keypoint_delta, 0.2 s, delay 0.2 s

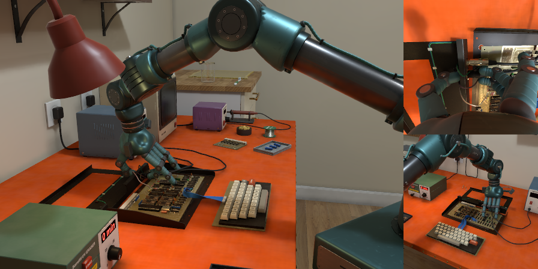R -162 414 1039, 12 98 15, 97 -9 -21, 33, tips 0 -28 129, 35 90 138, 12 23 131, -12 22 130, -35 94 136. Camera 429, 0 27 96, 100 0 0

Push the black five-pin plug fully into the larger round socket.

R501501500494500501504499499t500500499i500513491m500504500r500505500l500510492
